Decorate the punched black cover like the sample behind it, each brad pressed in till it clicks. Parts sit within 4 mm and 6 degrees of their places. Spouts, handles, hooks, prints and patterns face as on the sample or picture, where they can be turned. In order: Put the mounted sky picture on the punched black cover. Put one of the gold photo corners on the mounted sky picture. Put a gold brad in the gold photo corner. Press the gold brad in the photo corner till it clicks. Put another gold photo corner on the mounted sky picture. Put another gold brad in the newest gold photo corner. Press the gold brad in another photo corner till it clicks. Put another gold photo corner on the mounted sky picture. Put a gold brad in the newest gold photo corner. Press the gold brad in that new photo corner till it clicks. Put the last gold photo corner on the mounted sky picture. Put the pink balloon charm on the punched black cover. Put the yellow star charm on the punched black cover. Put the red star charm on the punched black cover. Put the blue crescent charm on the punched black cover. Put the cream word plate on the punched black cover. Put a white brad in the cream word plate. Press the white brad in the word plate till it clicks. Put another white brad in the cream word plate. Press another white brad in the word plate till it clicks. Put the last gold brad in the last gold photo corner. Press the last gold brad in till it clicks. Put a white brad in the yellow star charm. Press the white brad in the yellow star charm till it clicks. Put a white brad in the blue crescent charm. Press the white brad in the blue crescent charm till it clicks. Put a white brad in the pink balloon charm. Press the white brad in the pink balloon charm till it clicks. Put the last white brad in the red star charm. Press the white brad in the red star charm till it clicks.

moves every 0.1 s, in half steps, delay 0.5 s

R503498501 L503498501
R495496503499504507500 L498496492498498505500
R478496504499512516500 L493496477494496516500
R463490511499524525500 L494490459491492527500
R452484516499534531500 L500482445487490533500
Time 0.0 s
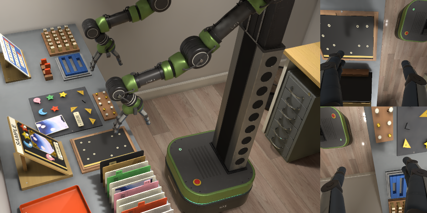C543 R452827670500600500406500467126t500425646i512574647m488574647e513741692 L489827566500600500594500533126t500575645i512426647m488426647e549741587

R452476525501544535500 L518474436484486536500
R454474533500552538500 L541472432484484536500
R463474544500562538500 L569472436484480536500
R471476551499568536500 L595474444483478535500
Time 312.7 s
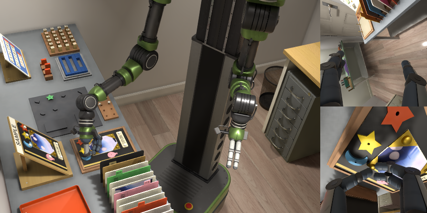C543 R450856551528595488533502594003t500489629i512511631m488507629e499784635 L582800495484565426514576564126t500575645i512426647m488426647e605784603

R503490501506500517500
R504488505510500526500
R504488509513500532500
R501492517515500535500
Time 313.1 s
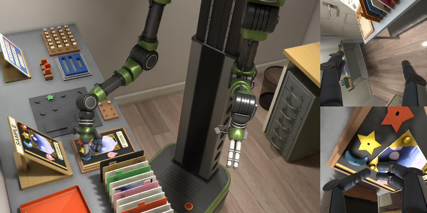C543 R450856551528595489533502594010t500485629i512514631m488512630e499784635 L582800495484565426514576564126t500575645i512426647m488426647e605784603

R500496522515500535500
R501502520510500526500
R502508513
R500514504
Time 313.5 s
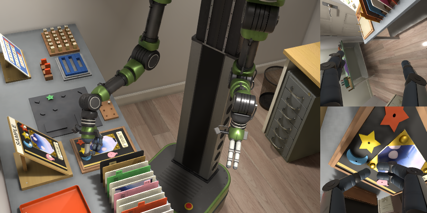C543 R450855551519598492533501594011t500485629i512514631m488513630e501785636 L582800495484565426514576564126t500575645i512426647m488426647e605784603

R500520500
R500526500
R500532500
R502536504t500497503
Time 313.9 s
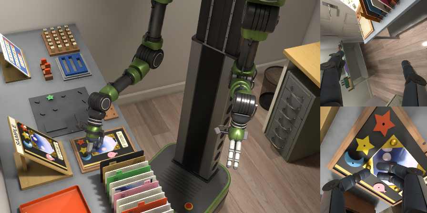C543 R450855554502600500533500594011t500485629i512514631m488513630e505786639 L582800495484565426514576564126t500575645i512426647m488426647e605784603

R503536505502500499500t500494506
Rt500492508
Rt500490510
Rt500488511
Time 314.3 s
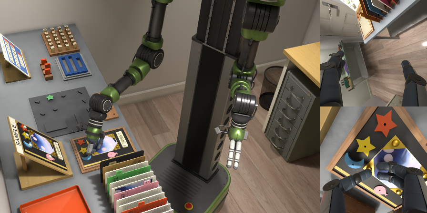C543 R450857553500600499533501594008t500488626i512514631m488513630e505786639 L582800495483565426514576564126t500575645i512426647m488426647e605784603

Rt500487512
Rt500485513
Rt500483514
Rt500482514
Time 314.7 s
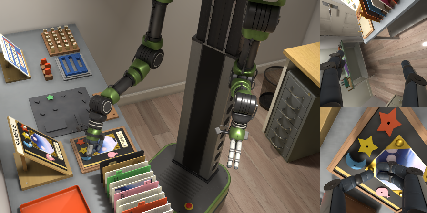C543 R449858552499600498533502594005t500491623i512514631m488513630e505786638 L583800495483565426514576564126t500575645i512426647m488426647e605784603

Rt500481514
Rt500481514
Rt500480513
hold
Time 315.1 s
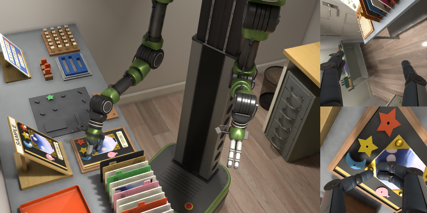C543 R449857552499600498533502594005t500491624i512514631m488513630e505786638 L583800495483565426514576563126t500575645i512426647m488426647e605784603

Rt500480512
Rt500479512
R504528509
R502518510t500478512
R502504510t500478512
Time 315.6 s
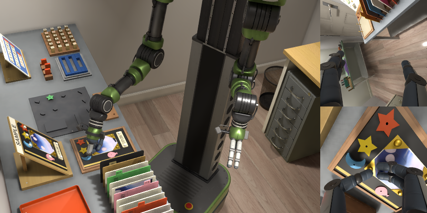C543 R449857553499600498533503594006t500490626i512514631m488513630e505786639 L583800495483565426513576563126t500575645i512426647m488426647e605784603

R502492510
R502482508
R502476508
R501474521t500499500
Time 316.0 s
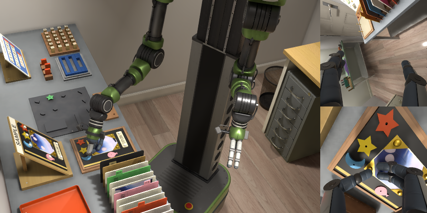C543 R450857553499600498533503594008t500488626i512514631m488513630e505786639 L583800495483565426513576563126t500575645i512426647m488426647e605784603

R502474546501500497500t500513494
R503482581497500495500t500515493
R504492611497500493500t500511494
R504496633496500491500
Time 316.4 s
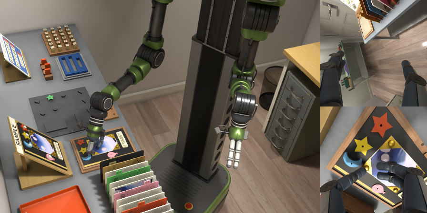C543 R450855555500600499533501594025t500472637i512514631m488513630e506786640 L582800495483565426514576564126t500575645i512426647m488426647e605785603

R503500645497500488500
R503500651496500486500
R504500653496500486500
R505500655496500486500
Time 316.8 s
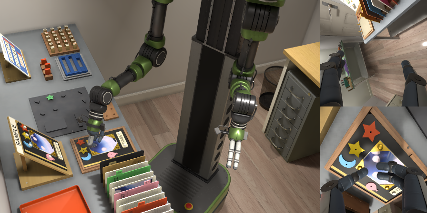C543 R450851562501600499533500594015t500482632i512514631m488513630e509786644 L582800495484565426514576564126t500575645i512426647m488426647e605784603

R505500655495500485500
R505500655495500485500
R504500653493500486500
R505502655496500486500
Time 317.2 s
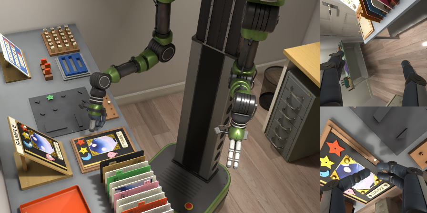C543 R450851585508600497533501594012t500485629i512514631m488513630e519786654 L582800495483565426514576564126t500575645i512426647m488426647e605784603

R503502656496498486500
R504502653496498486500
R503500651497498488500
R504508633499500489500
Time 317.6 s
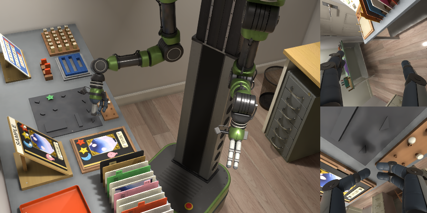C543 R451851610516598493533501594011t500485629i512514631m488513630e530785655 L582800495483565426514576564126t500575645i512426647m488426647e605784603

R503520609500500491500
R502530574501500493500
R500534542
R501528520
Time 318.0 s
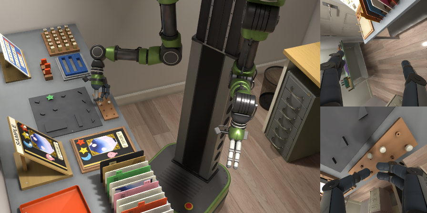C543 R452851635523597489533503594011t500485629i512514631m488513630e530785648 L582800495483565426514576564126t500575645i512426647m488426647e605784603

R501518506
hold
hold
hold
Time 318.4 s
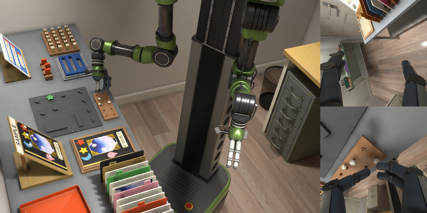C543 R452854651527595488533503594011t500485629i512514631m488513630e523786646 L582800495483565426514576564126t500575645i512426647m488426647e605784603

hold
hold
hold
hold
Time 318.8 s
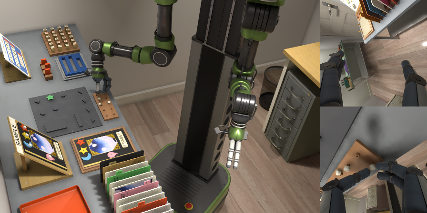C543 R452857653528595488533502594011t500485629i512514631m488513630e522786646 L582800495484565426514576564126t500575645i512426647m488426647e605784603

R501500502t500505500i500495500m500495500
hold
R499500503t500505500i500495500m500495500
Rt500499500i500495500m500495500
R500500500t500499500i500500499m500495500
Rt500502499i500498499m500500499
Rt500505498i500498498m500500499
hold
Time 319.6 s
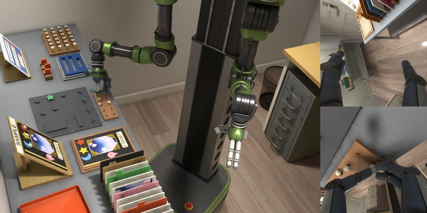C543 R452857653528595489533502594004t500488630i512511631m488510630e522786646 L582800495484565426514576564126t500575645i512426647m488426647e605784603

R501498502t500503499
R501494502t500502499
R501492502
R501492502
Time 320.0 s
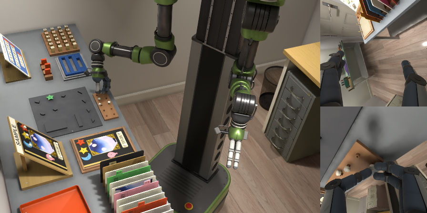C543 R452857653528595489533502594002t500488629i512510631m488506630e521786646 L582800495484565426514576564126t500575645i512426647m488426647e605784603

hold
hold
hold
R500494500
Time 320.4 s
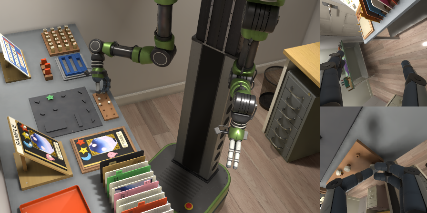C543 R452857653528595489533502594001t500490629i512510631m488507630e521786646 L582800495484565426514576564126t500575645i512426647m488426647e605784603

R500490500
R502482499
R502478499
R500470491
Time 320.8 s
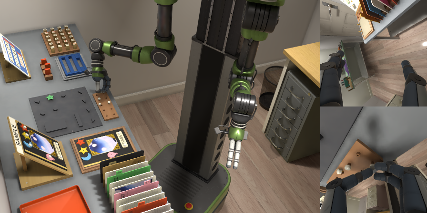C543 R452856653528595489533502594001t500490629i512510631m488507630e522786646 L582800495484565426514576564126t500575645i512426647m488426647e605784603

R498468477
R493474444
R488482410
R484492379
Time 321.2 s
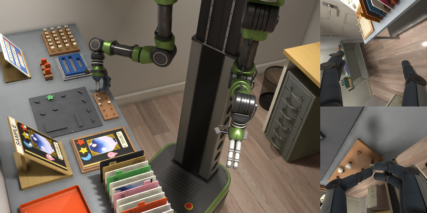C543 R452854653528595489533502594001t500490629i512510631m488507630e522786646 L582800495484565426514576564126t500575645i512426647m488426647e605784603

R482496360
R480498350
R480498346i500496498
R480498346
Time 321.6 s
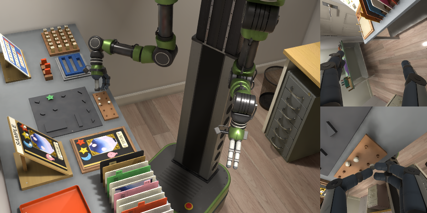C543 R451850648528595489533501594001t500490629i512510631m488507630e523786646 L582800495484565426514576564126t500575645i512426647m488426647e605784603

R482500345
R479498344t500503499
R479500344
R479498344
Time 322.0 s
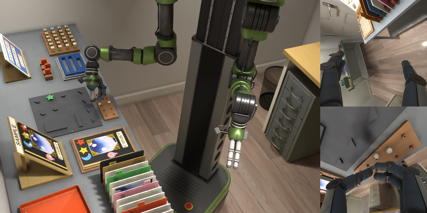C543 R448849626528595490533501594001t500490629i512510631m488507630e524786649 L582800495484565426514576564126t500575645i512426647m488426647e605784603

R479498344i500495498m500499500
R480498346
R479498348
R481500358
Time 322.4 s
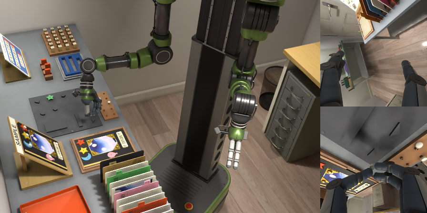C543 R445849601528595490533501594001t500490629i512510631m488507630e517787651 L582800495484565426514576564126t500575645i512426647m488426647e605784603

R484504377
R489516412
R494524450
R499522479498500501500
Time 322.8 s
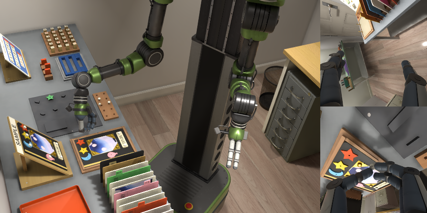C543 R441849575528595489533501594001t500490630i512510631m488506630e506786645 L582800495484565426514576564126t500575645i512426647m488426647e605784603

Rt500502499i500496498m500501500
hold
hold
hold
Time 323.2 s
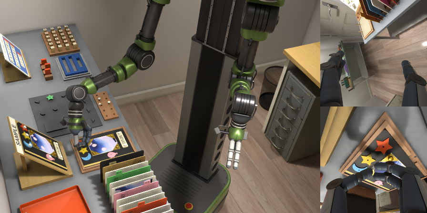C543 R439851556528595489533501594001t500490630i512510631m488506630e495784635 L582800495484565426514576564126t500575645i512426647m488426647e605784603

hold
hold
hold
hold
hold
